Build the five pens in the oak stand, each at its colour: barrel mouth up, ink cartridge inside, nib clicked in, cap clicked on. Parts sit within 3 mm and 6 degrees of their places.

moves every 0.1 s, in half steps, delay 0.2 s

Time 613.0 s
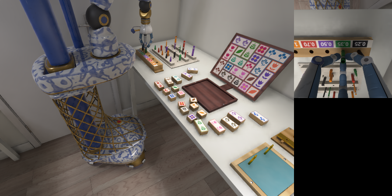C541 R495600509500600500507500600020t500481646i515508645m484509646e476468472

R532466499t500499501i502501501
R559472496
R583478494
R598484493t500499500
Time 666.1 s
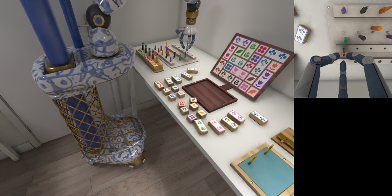C541 R563601497500600500507500600013t500485645i512507645m488507645e509490461

R500528500t500501499i498499499m502499499
R500520500t500493505i509505506m490506506
Rt500490506i512507507m487507507
Rt500494503i508504504m493504504
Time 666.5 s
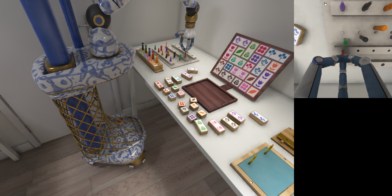C541 R563605497500600500507500600000t500491642i506503641m495503641e510492462

Rt500499500m496502501
Ri499500500m500500499
R500500500m501500500
Rt500505500i495497500m504498500
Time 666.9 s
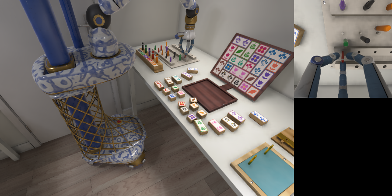C541 R563607497500600500507500600020t500482647i516509647m485509647e510493463

hold
Rt500505500i495497500m504497500
Rt500503499i495497498m504497498
Rt500515492i480488487m520489487
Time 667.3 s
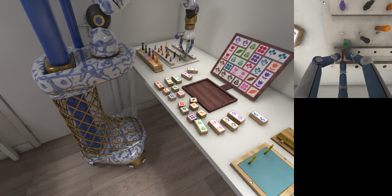C541 R563607497500600500507500600013t500486647i512507647m487508647e511493463

Rt500502499i496498498m503498498
R501494498t500511494i486492491m514492491
R501480498t500521487i475486480m525486481
R496460499t500527481i469482471m531482472
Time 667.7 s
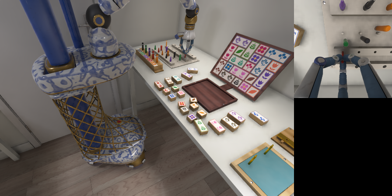C541 R563607497500600500507500600003t500489646i507504645m491505645e510493462

R486438497t500525483i471483473m530483474
R466430494t500524484i473483475m528483475
R441430487t500523485i474484477m528483476
R421440484m527483477
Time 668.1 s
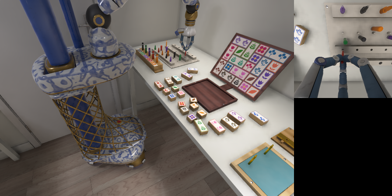C541 R561598496500600500507500600000t500491645i505504644m493505644e505485460

R409450480i475484478
R401460479
R399468478t500522485
R397472479i476484479m526484478
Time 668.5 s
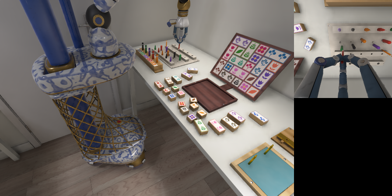C541 R545586493501600501507499600000t500491645i505504644m492504644e490471456

R397476478
R399480478
R403484480t500523485i475484478m527483477
R417488483
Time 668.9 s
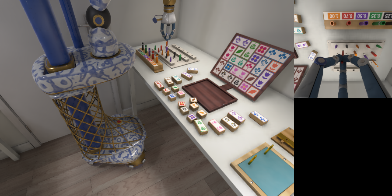C541 R524580488501600501507499600000t500491645i505503644m492504644e473461452

R439492486
R462496493
R482500498t500521486i477485480m525484479
Rt500516491i483489488m518487487
